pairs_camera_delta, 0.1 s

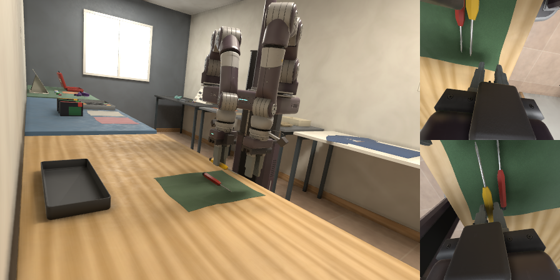R 35 82 931, -13 97 22, -82 2 -57, 18. L 146 111 850, -13 97 22, 82 -2 58, 26. Base. Camera 1145, 12 -97 -22

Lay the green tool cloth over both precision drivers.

R: position x=+8 y=+6 z=-11 rotation rx=-0.5 ry=+0.0 rz=-0.3 grip=-9 | L: position x=+41 y=+7 z=-19 rotation rx=-0.2 ry=+0.1 rz=-0.4 | base forward=+0 left=+0 turn_left=+0.0
